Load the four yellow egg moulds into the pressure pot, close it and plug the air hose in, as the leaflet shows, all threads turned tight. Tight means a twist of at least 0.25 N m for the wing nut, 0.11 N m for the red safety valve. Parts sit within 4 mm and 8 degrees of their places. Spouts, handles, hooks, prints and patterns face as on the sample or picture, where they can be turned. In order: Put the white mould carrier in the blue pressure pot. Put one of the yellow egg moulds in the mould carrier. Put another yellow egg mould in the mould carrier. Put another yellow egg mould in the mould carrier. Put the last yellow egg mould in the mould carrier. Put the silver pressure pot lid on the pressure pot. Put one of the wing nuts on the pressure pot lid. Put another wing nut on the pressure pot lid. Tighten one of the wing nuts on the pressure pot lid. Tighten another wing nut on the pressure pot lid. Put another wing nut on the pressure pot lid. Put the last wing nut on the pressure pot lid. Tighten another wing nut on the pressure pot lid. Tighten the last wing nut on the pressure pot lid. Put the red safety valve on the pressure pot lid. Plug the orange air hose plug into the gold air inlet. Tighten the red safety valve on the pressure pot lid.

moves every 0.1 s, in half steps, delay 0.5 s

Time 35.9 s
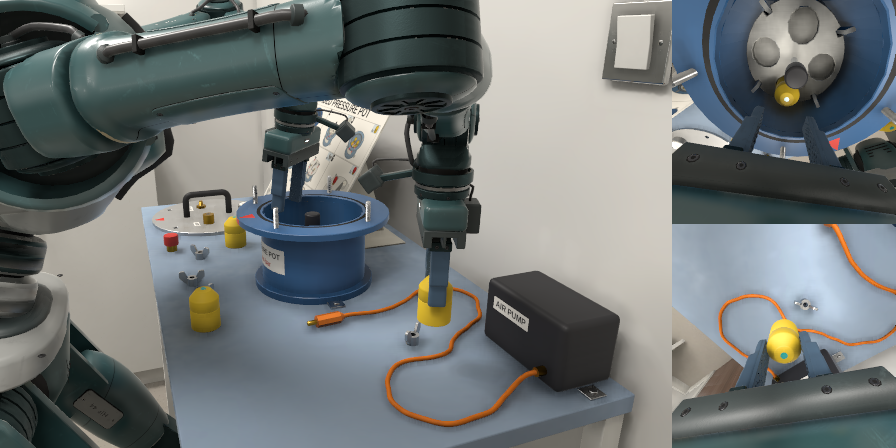C518 R531572411500600500511500599039e511496343 L477562478487599506460501408051e442490534

R512440587500520500500 L515508554499484490500
R512440587502518500500 L509506535499490494500
R509444582502516498500 L504502516
R507454570500514500500 L503500504500498498500
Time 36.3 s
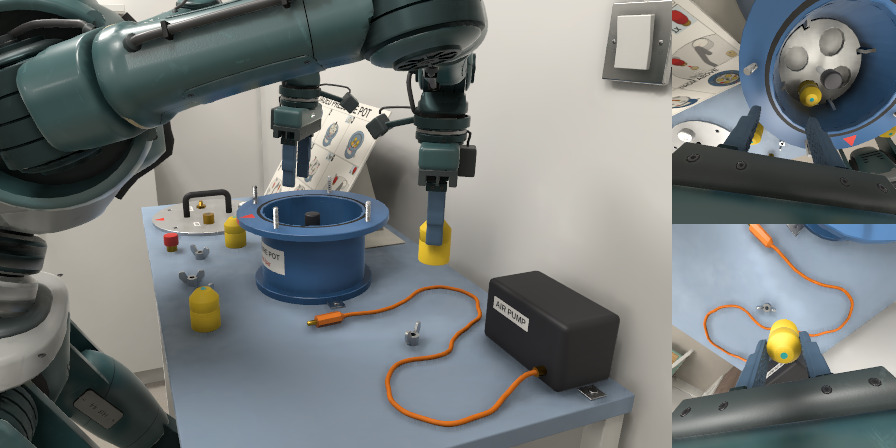C518 R534559430500600500524500597039e513489360 L482559493495600502475500403058e429491542

R507468550500510500500
R504480530500506500500
R502490514
R501496504
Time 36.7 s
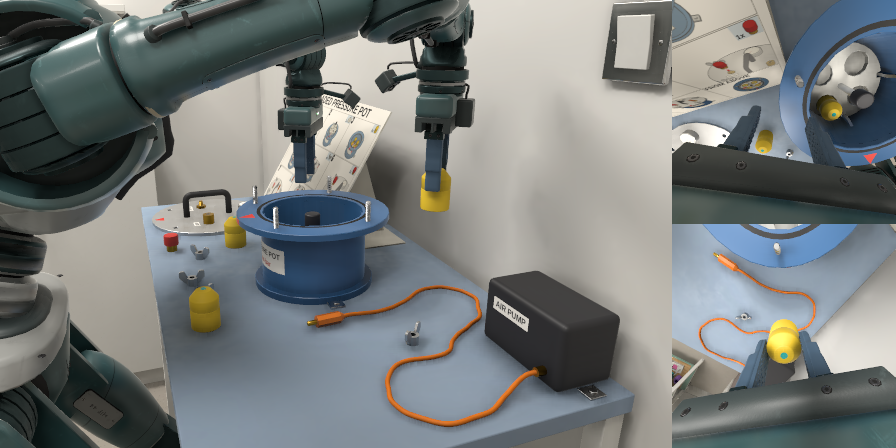C518 R536548446500600500536500593039e512487374 L484560501500600500483500401058e424493545

hold
hold
hold
hold
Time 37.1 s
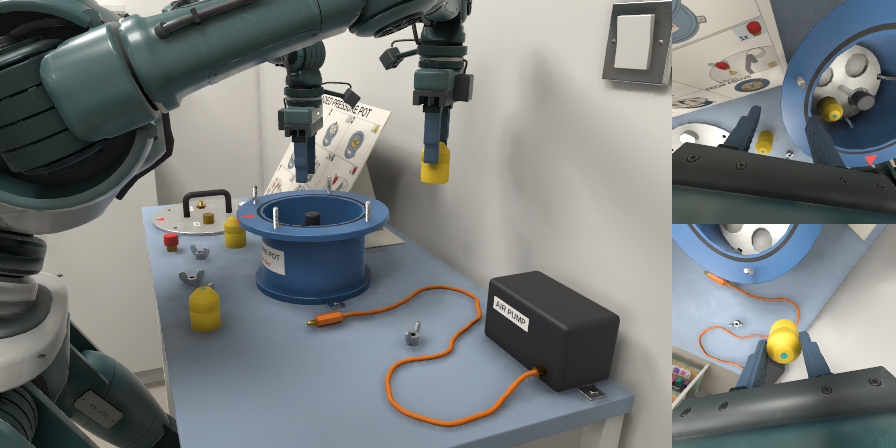C518 R538542455500600500542500591039e509485387 L484560501500600500484500401058e424494545

B497502500
B489508500
B478517500
L496498501500500500500 B468525500
B462530500
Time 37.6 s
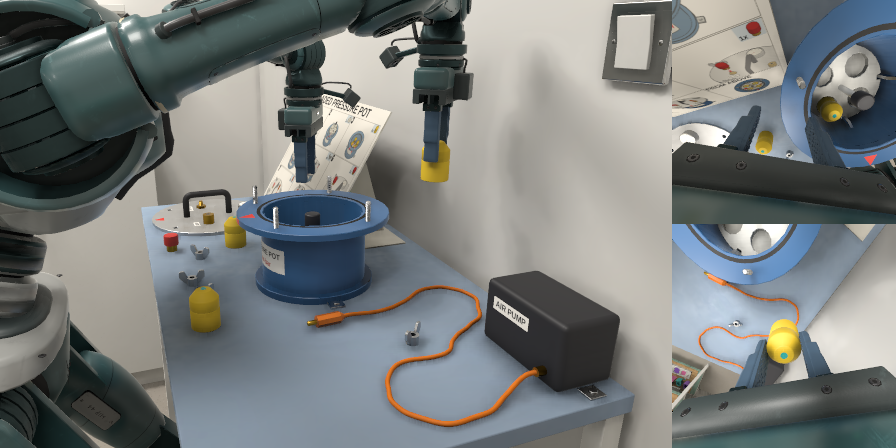C518 R538542455500600500542500591039e509485387 L484560501500600500484500401058e424494545

L498500500 B459532500
B460531500
B463529500
B470523500
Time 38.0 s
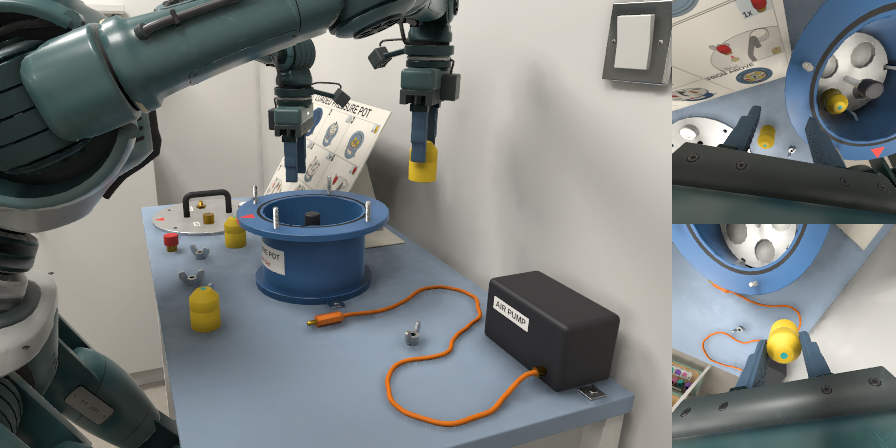C518 R529542458499600500542500591039e499485390 L475560504500600500484500401058e415494548

B480515500
B491507500
hold
hold
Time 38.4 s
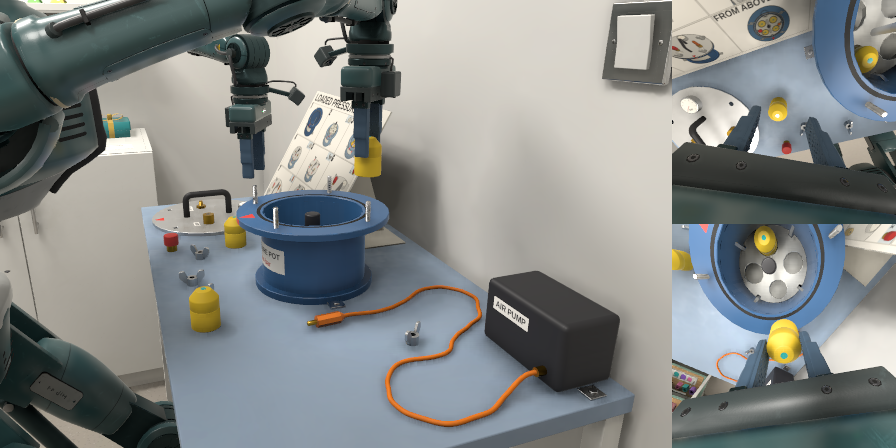C518 R508542464500600500542500591039e479485396 L454560510500600500484500401058e394494554

hold
hold
hold
hold
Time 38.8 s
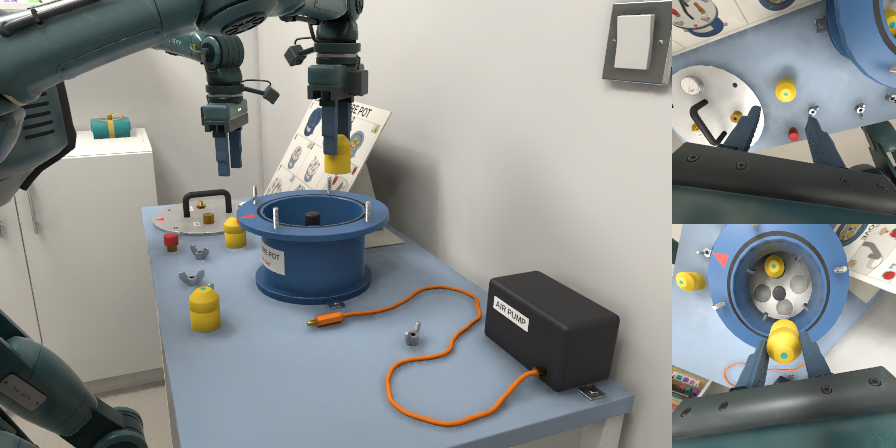C518 R501542467500600500542500591039e472485398 L448560512500600500484500401058e388494556

R500512500 L500512500
R500526500 L498526498
R500550500 L497548496
R500568500 L499566496
R498582500 L499580496
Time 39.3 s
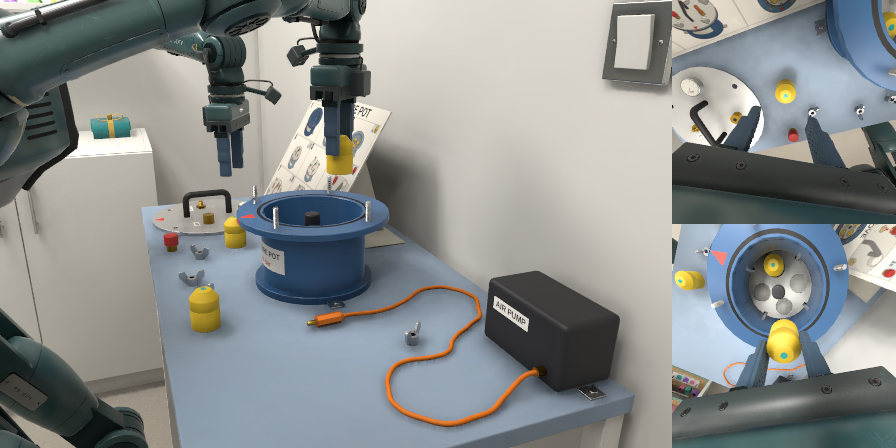C518 R502542466500600500542500591039e473485398 L448560512500600500484500401058e388494556

R498588500502500500500 L498584498
R500588502 L498578500e516526498
R500586502 L500566500
R500580502 L500546500
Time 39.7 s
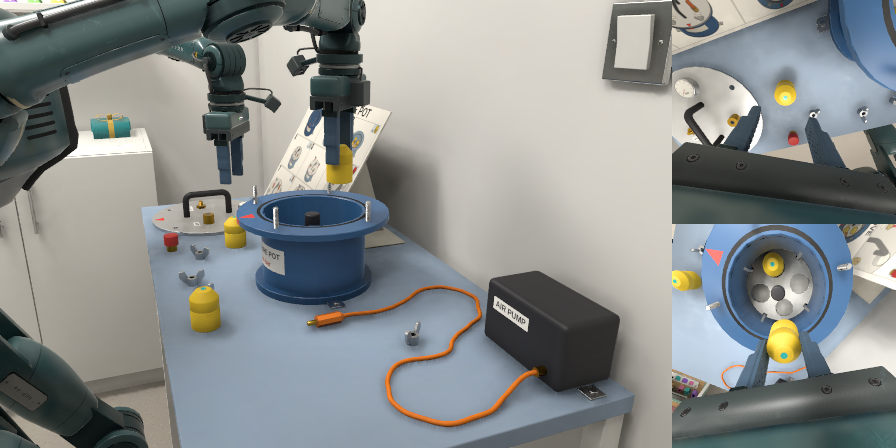C518 R502549466500600500542500591039e474490398 L448567511500600500484500401058e390497556

R498572500 L498530498500500500477
R500556500 L500514500
R500542500
R500532502
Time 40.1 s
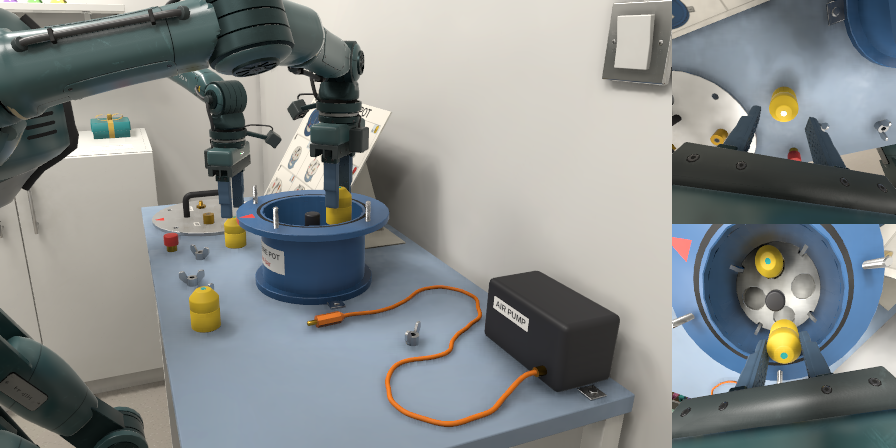C518 R502565466500600500542500591039e476496398 L448582511500600500484500401058e392502556

R500524502
R498516502 L500500500
L500500500500500500495
hold
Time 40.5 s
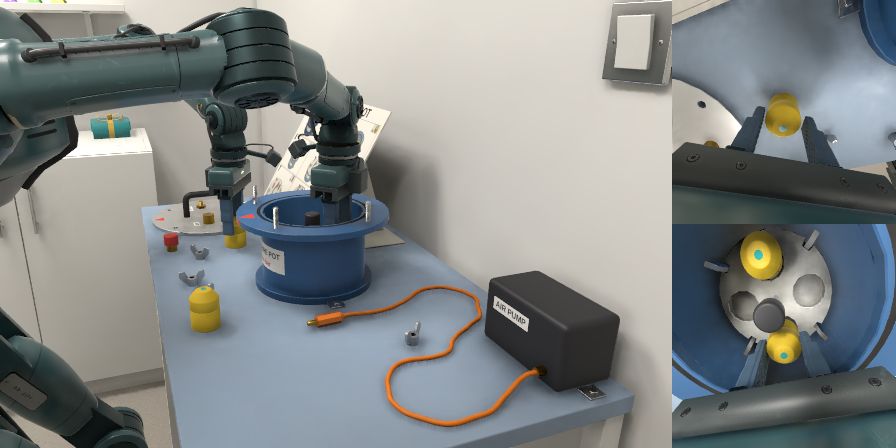C518 R501582466500600500542500591039e477505400 L448589511500600500484500401041e394505555

hold
hold
hold
R500500502502500500512
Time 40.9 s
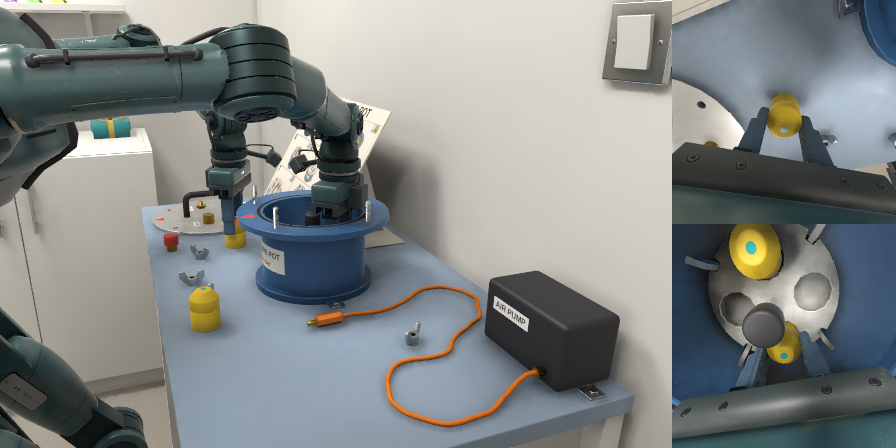C518 R502586466500600500542500591039e477507400 L448589511500600500484500401039e394505555

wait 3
R500492500 L500494500
R500480500 L500482500
R500454498 L500456500
R500426498e497452492 L500430500
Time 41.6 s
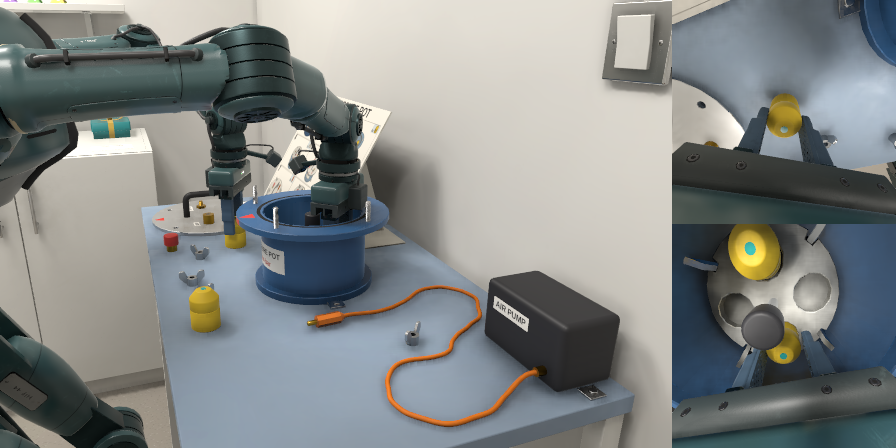C518 R502586467501600500542500591051e477507400 L448589511500600500484500401039e394505555

R497406496e494440489 L504408499500498500500
R491398491498500500500e494442485 L508396497500494500500
R477404481 L520398487500484500500
R457424463498502500500 L541414474500466500500e531454476
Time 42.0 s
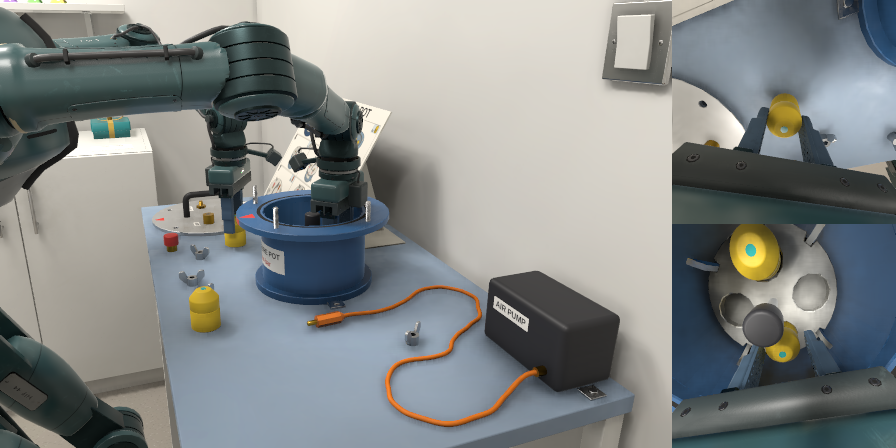C518 R502583467500600500542499591051e477505399 L448587511500600500484500401039e393504556

R436444446500504500507 L563430459498448500500
R423462434500504500500 L580446449500436500500
R414474429498504500500 L587458444500430500500
R410480427498504500500 L591466443500428498500
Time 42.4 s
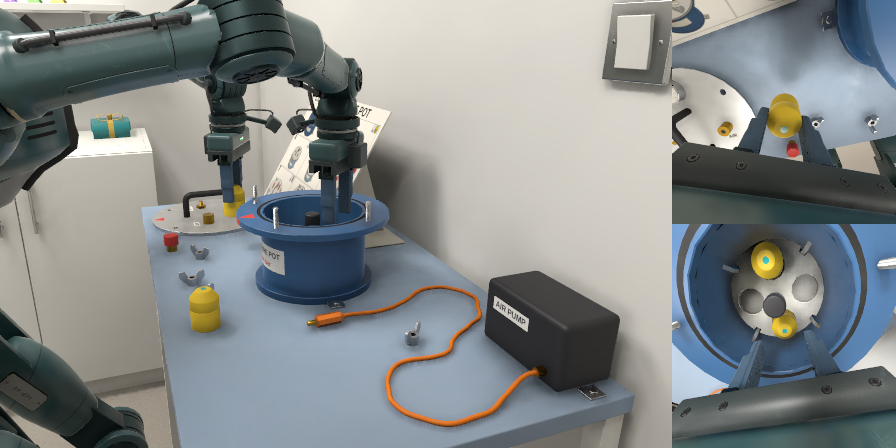C518 R500564466501600500542499591051e476493395 L449567511500600500487500401039e391496555

R412498429498504500500e489474435 L591478443500426498500e575480427
R416524433500504500500e491486445 L589496444500424498500e574490423
R425554439500506502500 L586514446500428498500e569504424
R437576448 L578528451500434498500e563518427
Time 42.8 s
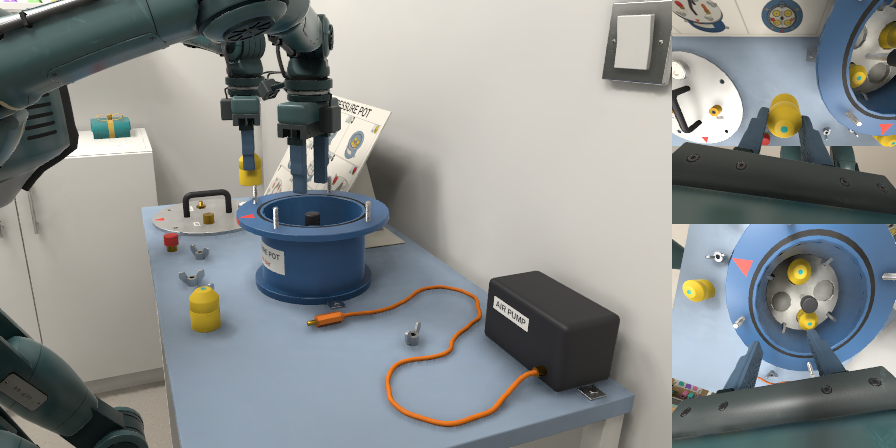C518 R489553457501600501544499590058e475486384 L460554503500600500519500402039e401490548

R444586455498504502500 L564530463500448498500e548520439
R448584459500504502500 L543526476500464498500
R457566467 L525514489500480498500
R471544480500502500500
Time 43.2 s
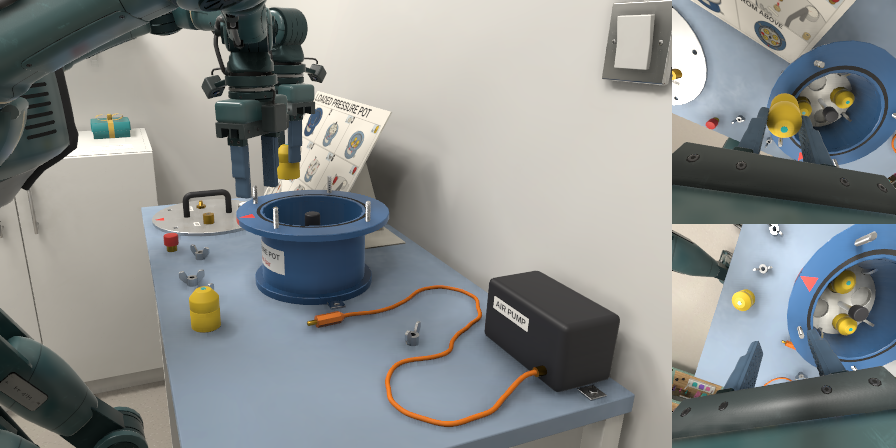C518 R468554441501600501546499589058e473481368 L481550490499600500571500430039e421487529

R484526488
hold
L500500500
hold
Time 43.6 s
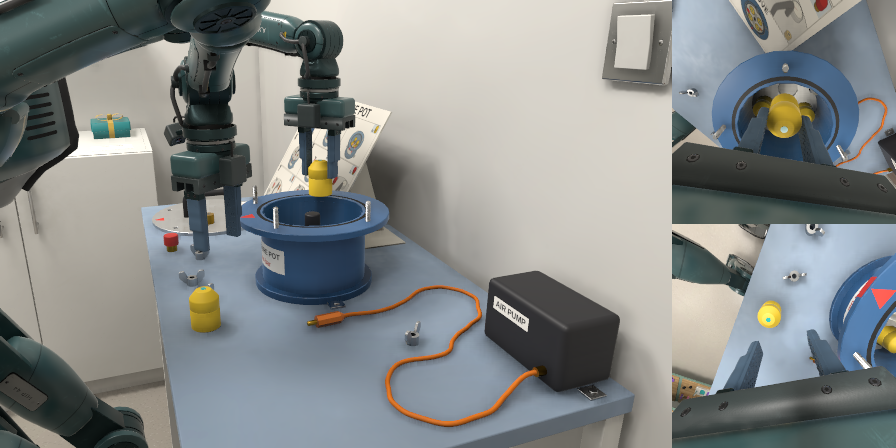C518 R456571432500600500549500587058e475487366 L492555482500600500590500457039e428490519

hold
R500500500
R500502500 L500502500
R498514502 L500512500
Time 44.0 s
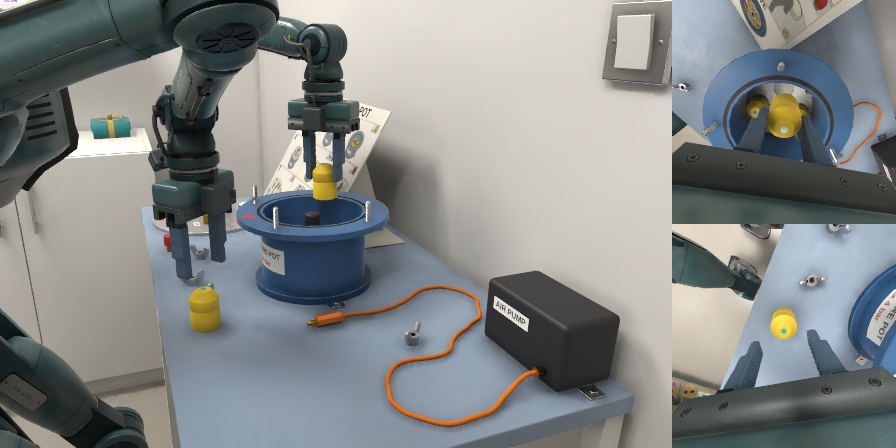C518 R453576430500600500550500587058e476489366 L493556482500600499591500459039e428490519

R498530502 L500530500500500502500
R498550502 L500556498
R498562502e511532525 L500578498500500502500
R498556502 L500588498
R500536502500500500477 L500584498
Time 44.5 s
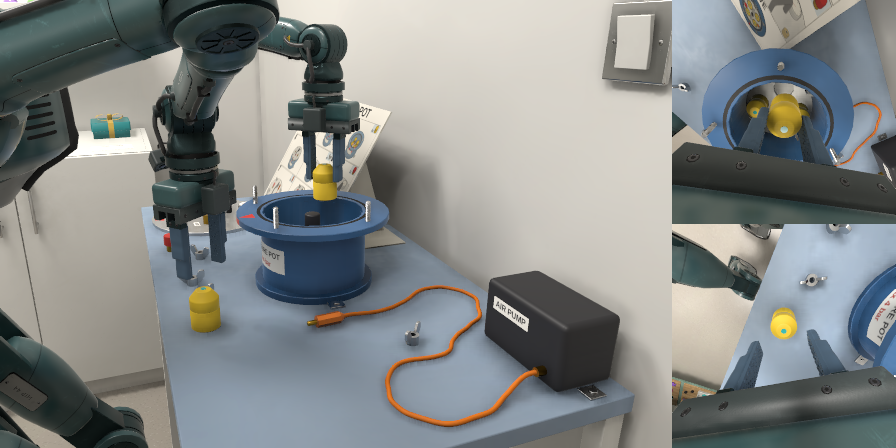C518 R453577430500600500550500587058e476489367 L493557482500600500591500459039e428491519

R500518500 L498568498
L498550500
L500536500
L500528500
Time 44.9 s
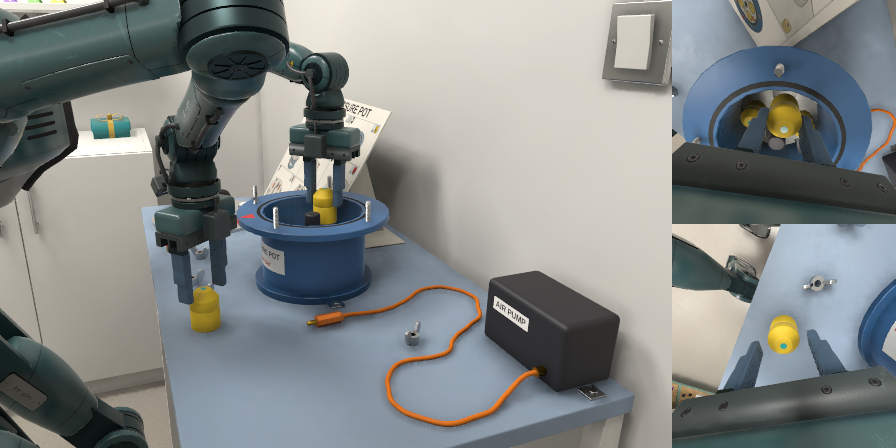C518 R453588430500600500550500587058e478495371 L493571482499600500591501459039e431498519

L500516498
hold
R500500500500500500495
hold
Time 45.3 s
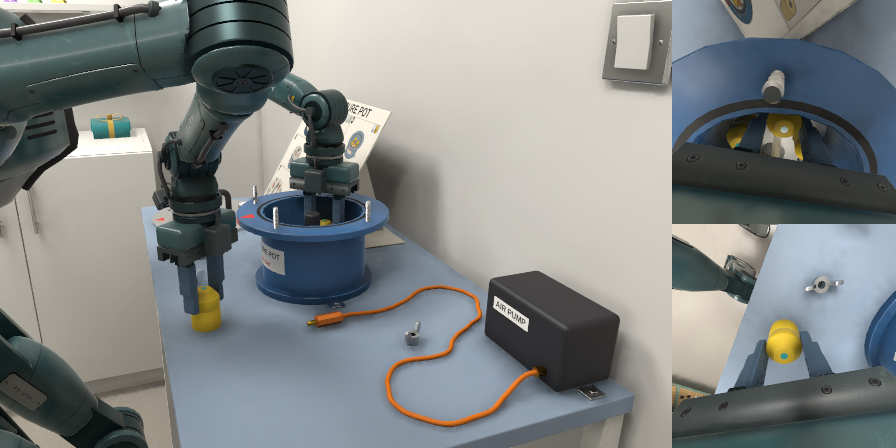C518 R453590430500600500550500587040e478497372 L493582481499600500591501459039e432503518

hold
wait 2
L500502500500500500512
hold
hold
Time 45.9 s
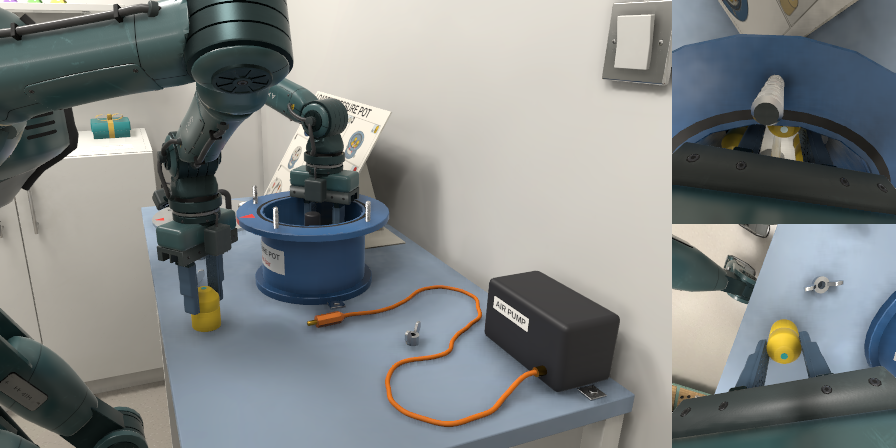C518 R453590430500600500550500587039e478497372 L493585481499600500591501459039e432506518

L500500500
R500494500 L500494500
R500482500500502500500 L500482500
R503462504500506500500 L500458500
R509440509500514500500 L500432500
R519422518500524500500 L498412502
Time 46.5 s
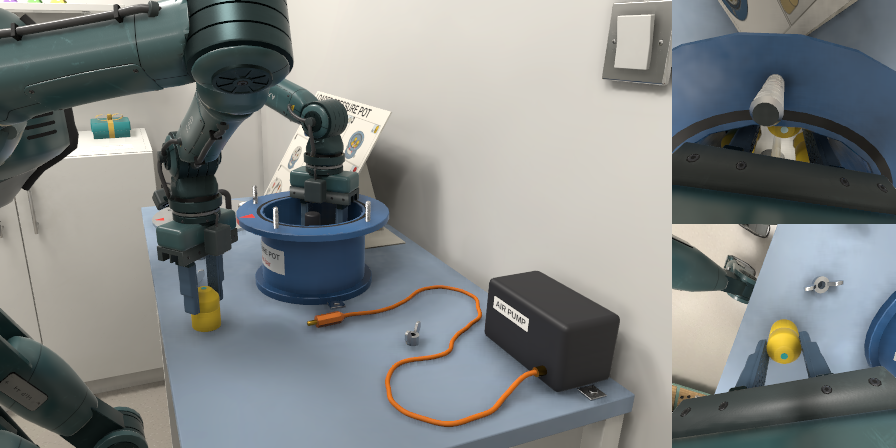C518 R453590430500600500550500587039e478497372 L493585481499600500591501459051e432506518

R530412526500538500500e485450492 L497404504e487446506
R535406534500546500500e482448498 L488414514e482448515
R537404535500550500500e482452502 L475436528e472458530
R537406535500550500500e483456506 L458464548498500502485e460472550
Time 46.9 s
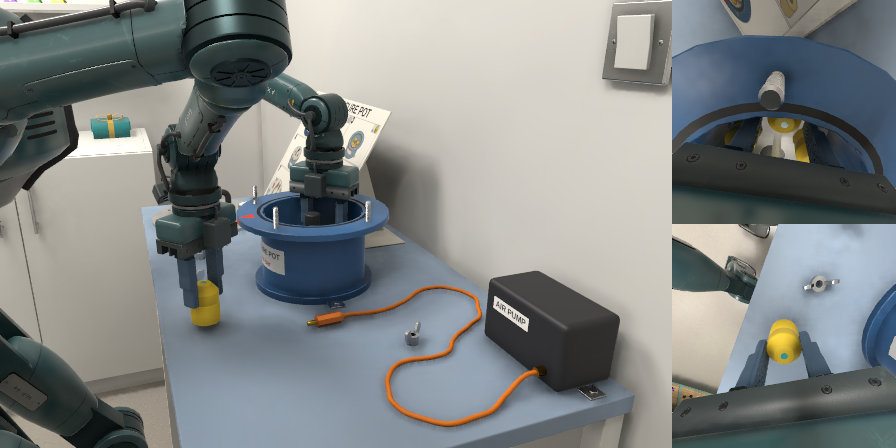C518 R453585431500600500552500585039e477493370 L493579481499600500591501459051e431501518

R537406535500550498500 L442490562
R537408535500548498500 L431508574500500500500
R537408535500548498500 L426516579
R535418534500548500500 L424516581
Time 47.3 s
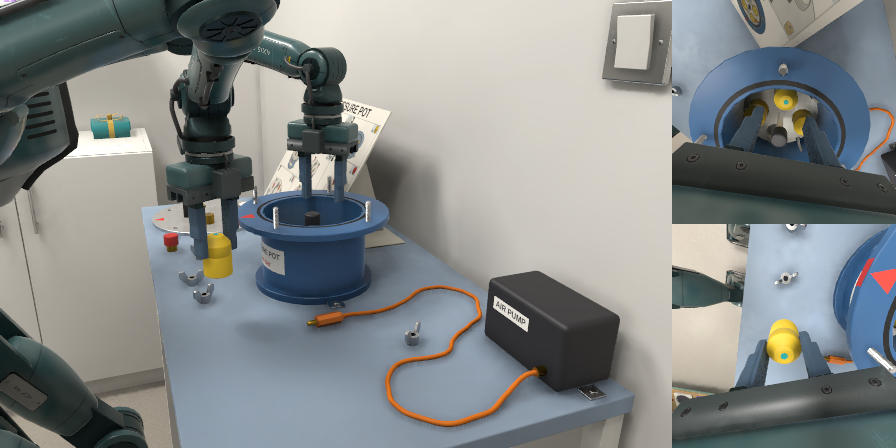C518 R460566437500600500574500567039e474483369 L491561483499600500591501459051e427491522

R533436532500546500500 L424516581500502502500
R535466532500544500500 L424516581500508502500e419506559
R535500534500544498500 L424516581500514502500e414508554
R535536534500546500500 L422516581500522500500e410514550
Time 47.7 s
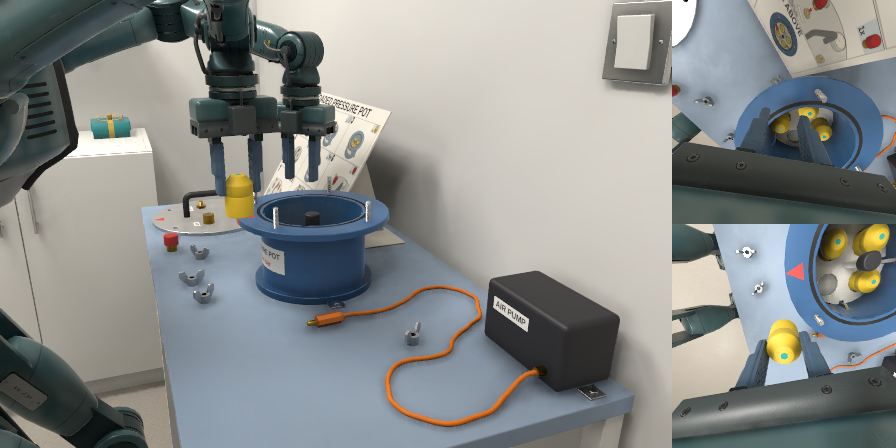C518 R468546444500600500593500537039e470474371 L479559497499600500591500458036e414489537

R535564536500546500500 L424516583500530500500e407520545
R537580533500546500500 L424518583500538500500e402524539
R533580532502542498500 L424518581500544502500
R526564525502534498500 L424516579500548502500
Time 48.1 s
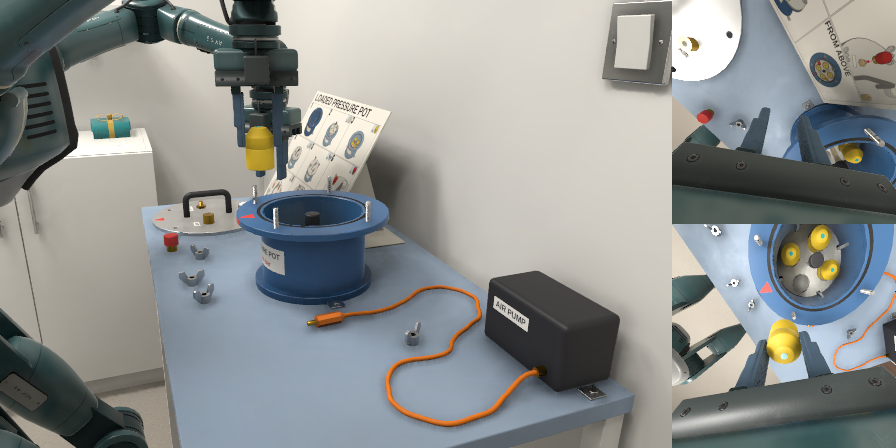C518 R475535450499600500600501505039e469471378 L463563514499600500589500455036e397490551

R516542516500522498500 L424516579502550500500
R511522509500512500500 L426516579502548500500
R504508503 L431514572500546500500
L445510558500536502500
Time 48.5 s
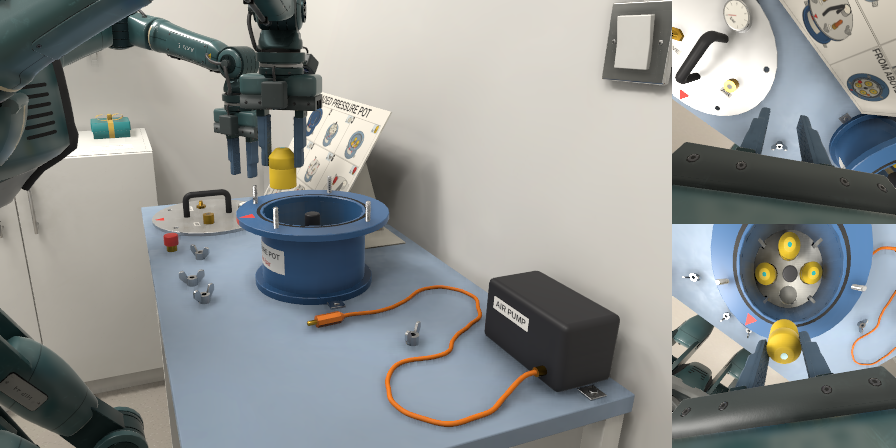C518 R483549457499600500596501471039e471477387 L448566531500600499577500436036e377495559

L465506539500524502500
L481504523502514500500
hold
R500500500 L498500502500502500500
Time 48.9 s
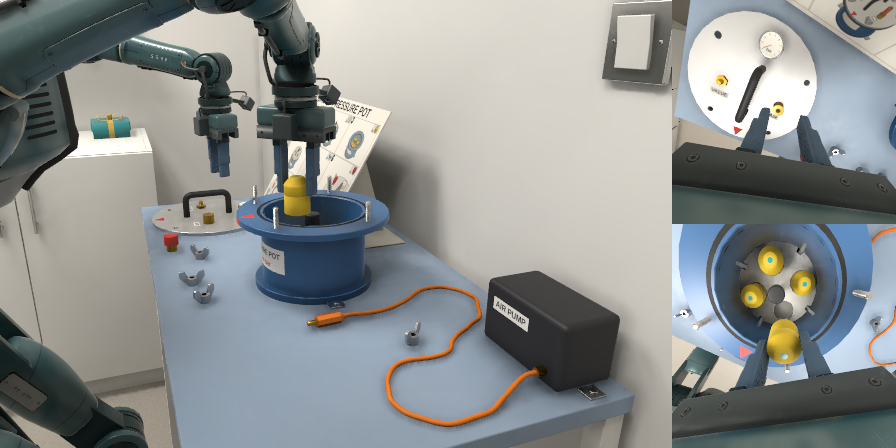C518 R486557460500600500591500458039e473480390 L432570547500600500550500414036e357503562

hold
hold
R500512502 L500510498
R500530502e501508510 L502522498
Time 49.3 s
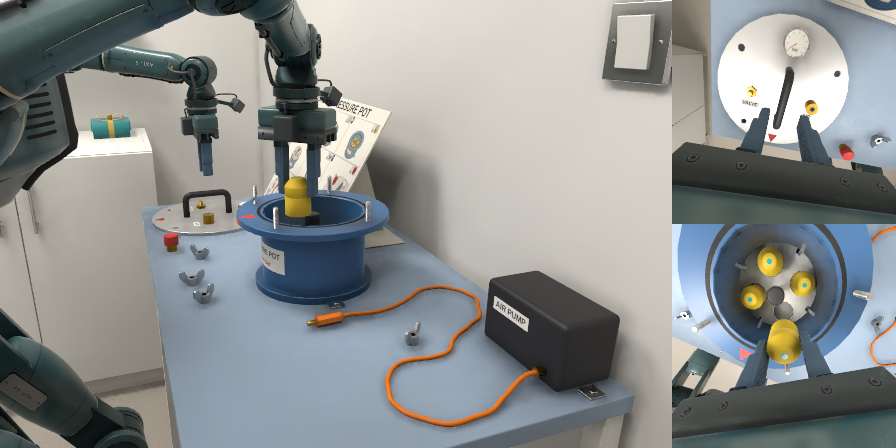C518 R486557460500600500591500458039e473480390 L425571555500600500536500407036e351506562

R503556504 L502542498
R503576504 L502554500
R500586502 L500558500
R500584502 L500552500
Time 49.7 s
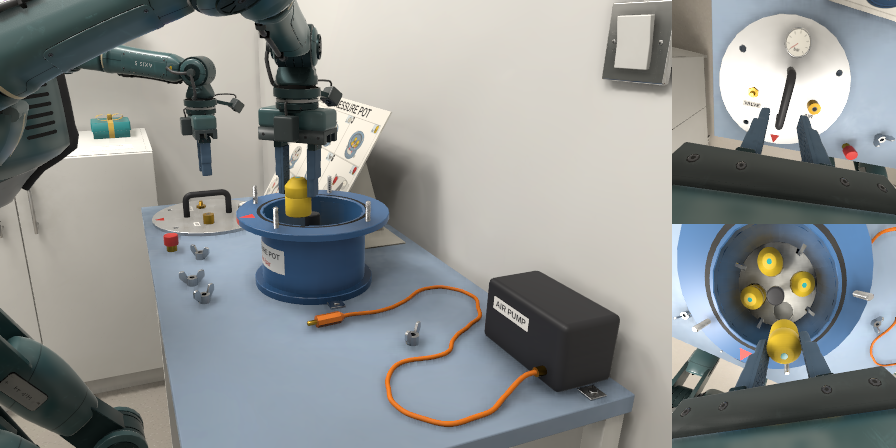C518 R486557460500600500591500458039e473480390 L426571555500600500535500406036e351506562

R500566502 L500538500
R500550502 L500526500500500500464e506514503
R500534500502502502500 L500514500e502510500
R498528500
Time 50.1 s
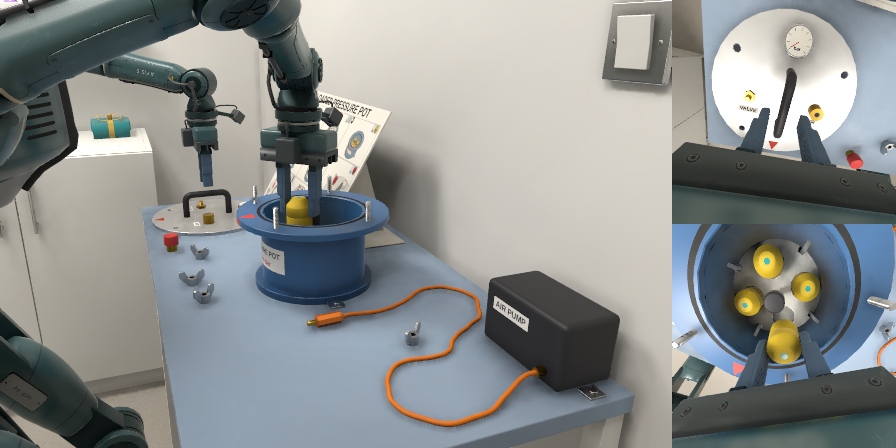C518 R486570461500600500591500458039e474487394 L426580555500600500535500406036e353507562

R500522500500500500500
L502500500
hold
hold
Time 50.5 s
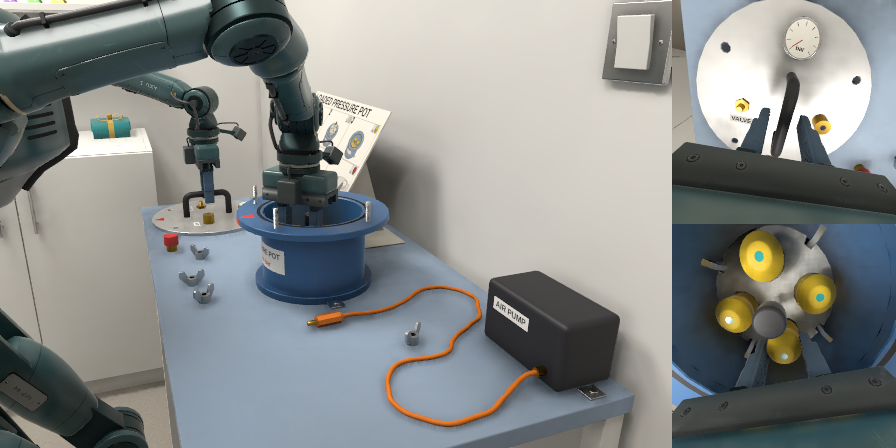C518 R486583461500600500591500458039e476493396 L426587555500600500535500407027e355509562

R500514500
R500508500
R500502498
R498498498
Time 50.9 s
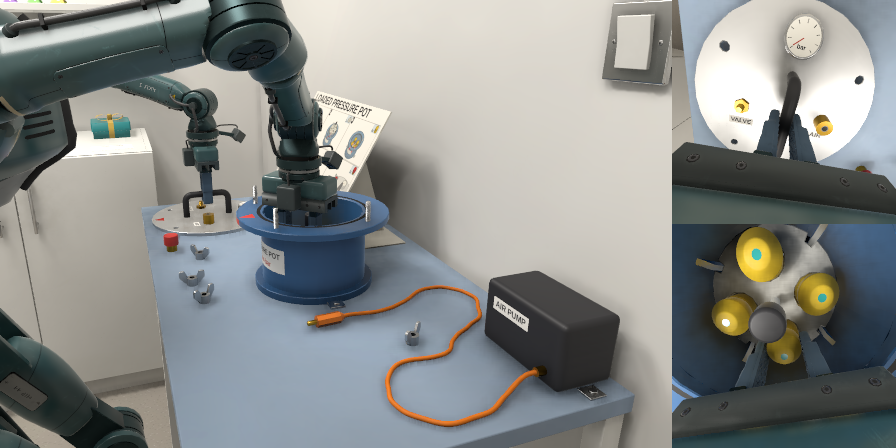C518 R486583461500600500590500457039e476494396 L426588555500600500536500407014e355509562

R500502498
R500506500
R500512500
R500514500
hold
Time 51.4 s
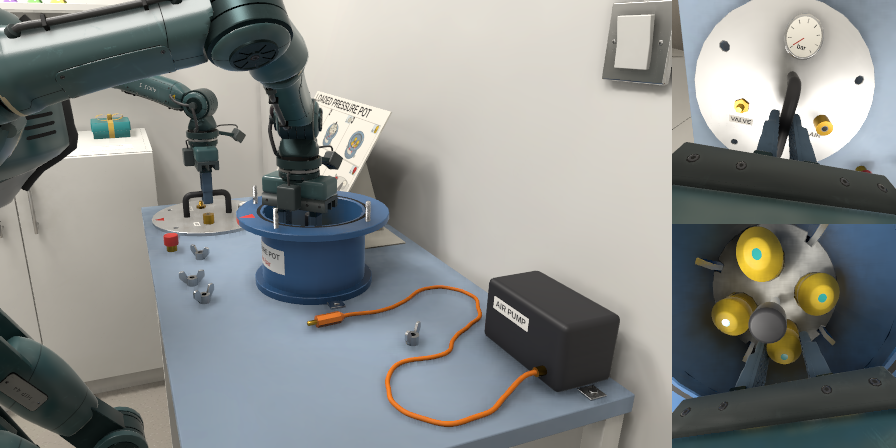C518 R486584461500600500591500458039e476494396 L426588555500600500536500407014e354509562

hold
hold
R500502500500500500512
hold
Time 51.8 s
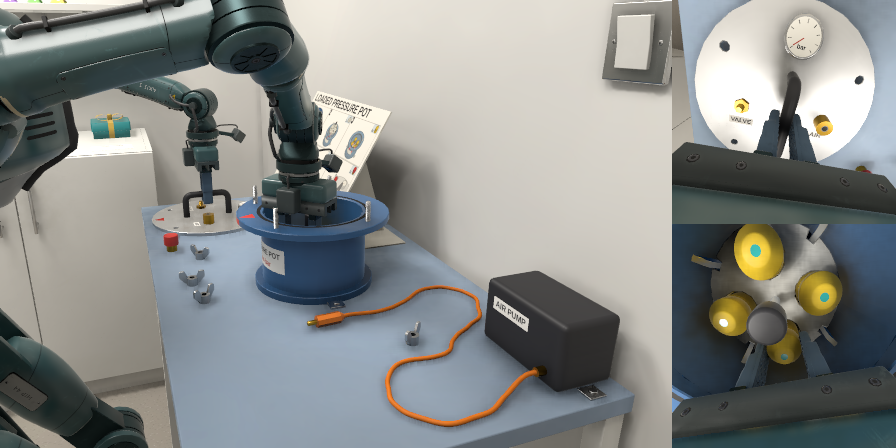C518 R486585461500600500591500458039e476495396 L426588555500600500536500407014e354509562

hold
hold
R500494500 L502492500
R500482500 L504480497
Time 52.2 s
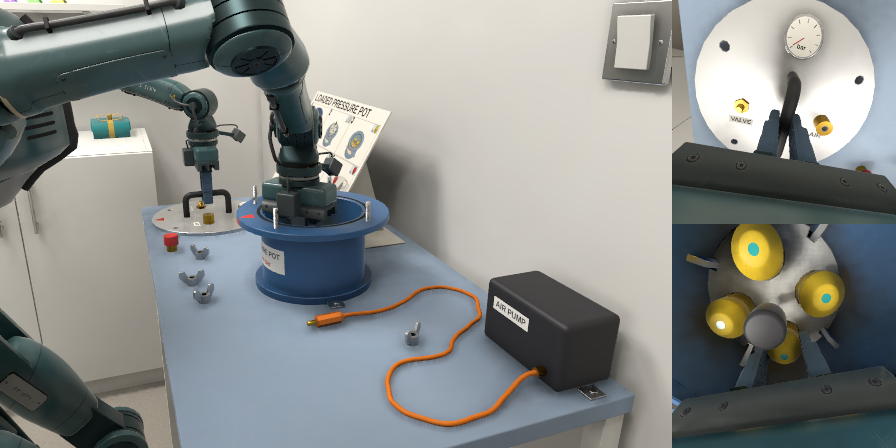C518 R486586461500600500591500458040e476495396 L426588555500600500536500407014e354509562

R500458498 L511456488
R500432498 L521428475
R500410498e488448485 L532406455
R500398498 L544404438
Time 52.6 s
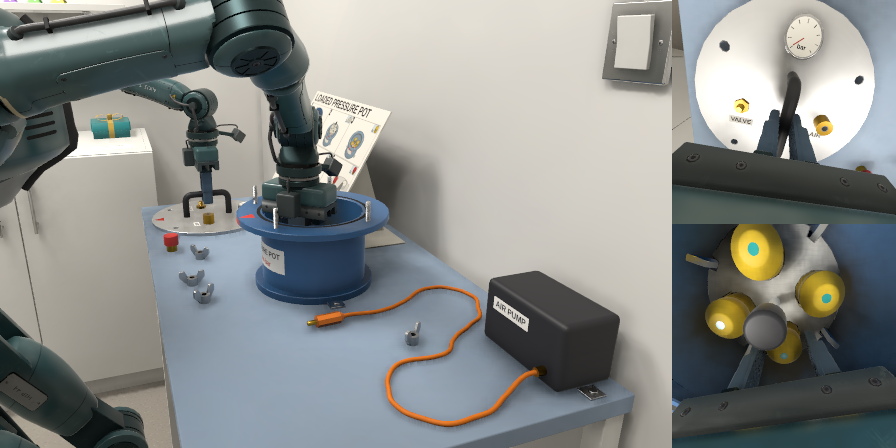C518 R486586461500600500591500458051e476495396 L426588555500600500536500407014e354509562

R496398497 L551408427
R489412493500504500500 L552414424
R472434490502508498500 L552414424
R453462482505514495500 L550416425e569450485
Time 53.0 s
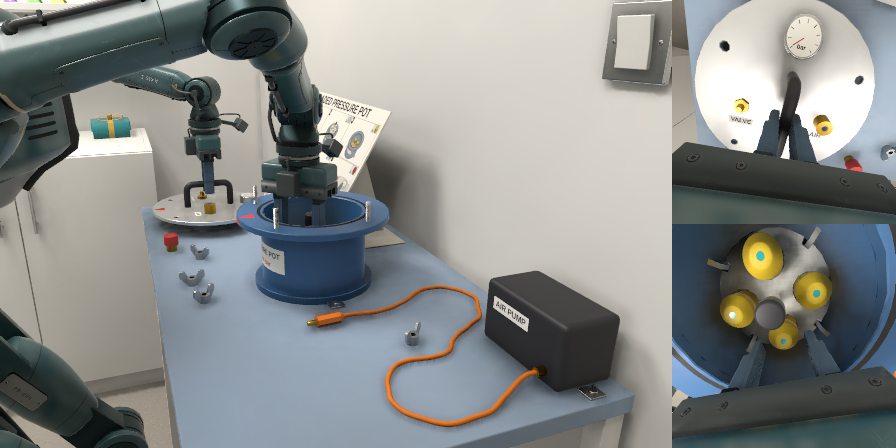C518 R486573461500600500591500457051e475488393 L429576550499600499536500407014e356507562

R434490475509520493481 L550416425e570446479
R417514471511524490500 L550414425e569450475
R411536470513528488500 L554422420e574454468
R415556469513530488500 L557440414e580458461
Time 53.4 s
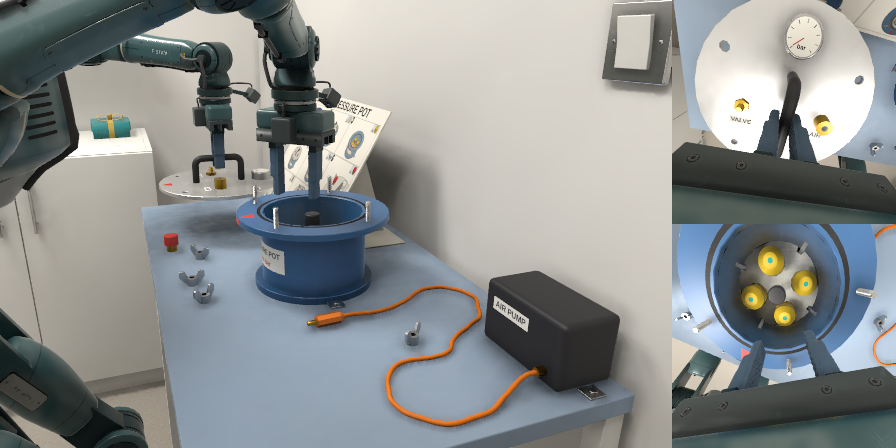C518 R483555460500600501589500455051e471478389 L439559534499600500535500407014e369500561

R428574473513532488500 L562462407e586464452
R443586479515532488500 L566484402500500498500e590474446
R453590484513530490500 L562500407e587484442
R458584485513528492500 L559504411e579490441
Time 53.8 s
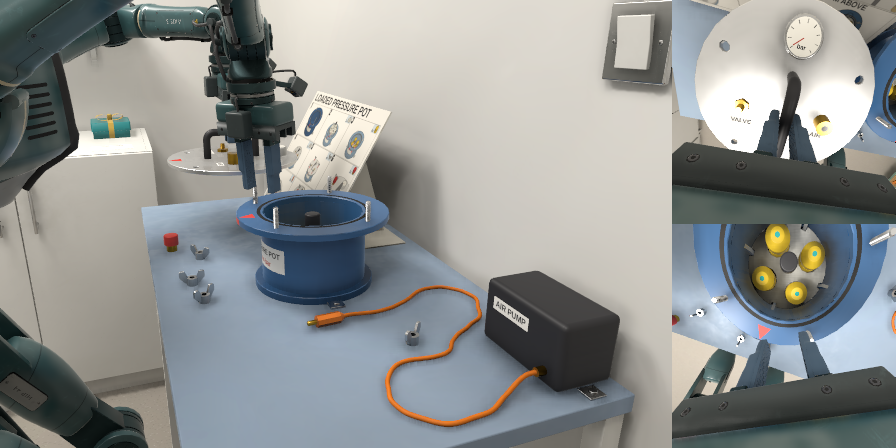C518 R468556455508599508581498441032e468470383 L449544518499600500535500406014e385490556

R466566488511522492500 L547502427e562494449
R477546493507514495500 L534500449e541496462
R488524498504508497500 L519496473e521496479
Le507498493
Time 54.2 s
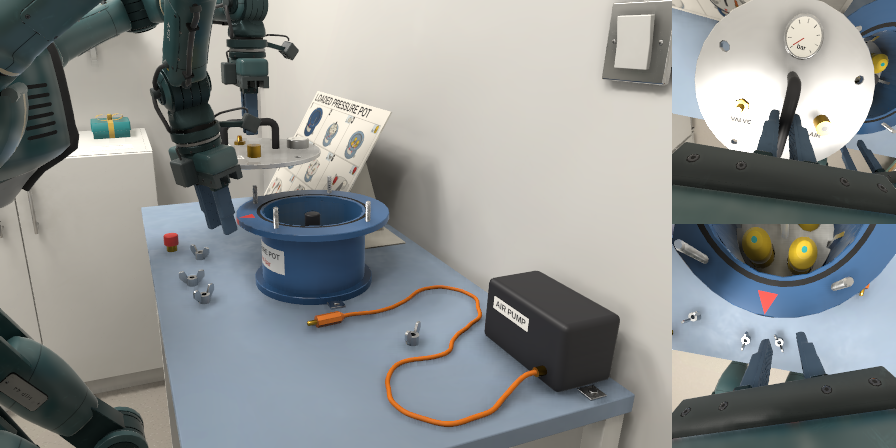C518 R455573451518597514566498425032e464467394 L462541499499600500536500407014e403484545

R498500500
hold
hold
L509492491
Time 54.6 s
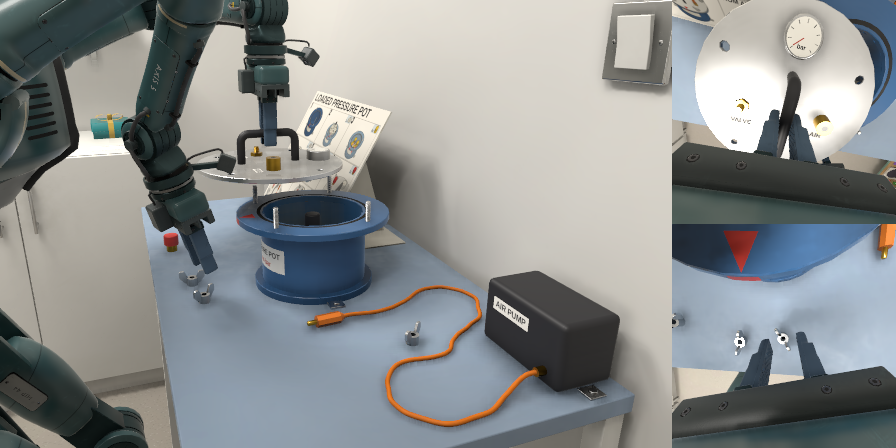C518 R449584450523596516557500418032e465473403 L470542487499600500536500407014e413484536

L522494481
L541498462
L556502450
L563502443
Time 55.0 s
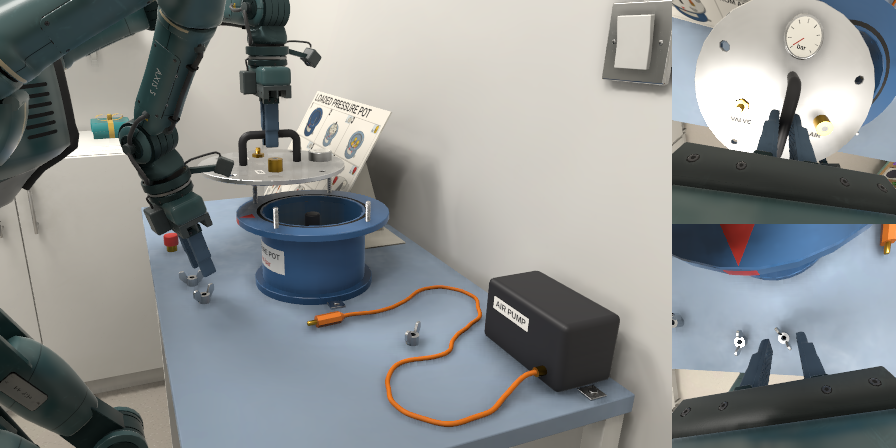C518 R449584450524596517557500418032e465473403 L470542487499600500536500407014e413484536

L559502446e549506431
L547500457502500498500e537506443
L531498472e525504458
L515502488e511504480
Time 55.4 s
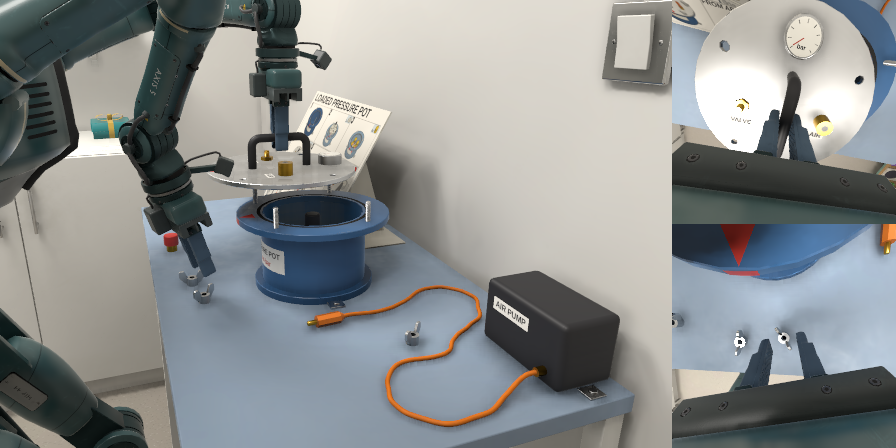C518 R449584450524596516557500418032e465473403 L478544480499600500536500407014e420485529

L504508497e505502493
L498516502e502506502
L498518500500500500500e503512504
L498524500e504514501
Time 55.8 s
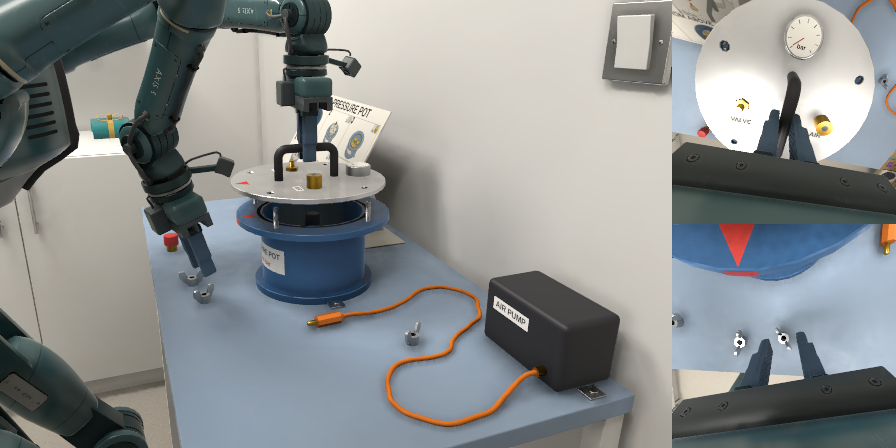C518 R449584450524596517557500418032e465473403 L488546471499600500535500406014e428488517

L498528500e504512501
L498526500e504510499
L498518498e502510502
L498504498e502502500
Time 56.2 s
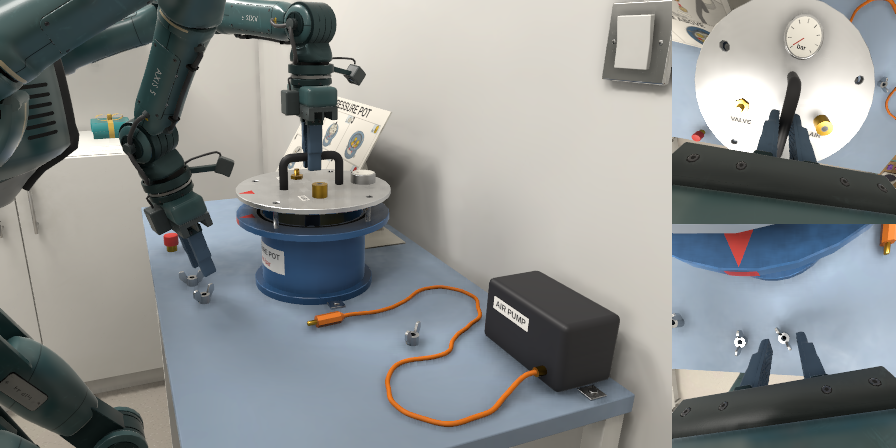C518 R449584450524596517557500418032e465473403 L488550471500600500535500407014e429490517

Le500498500
hold
hold
L500492500
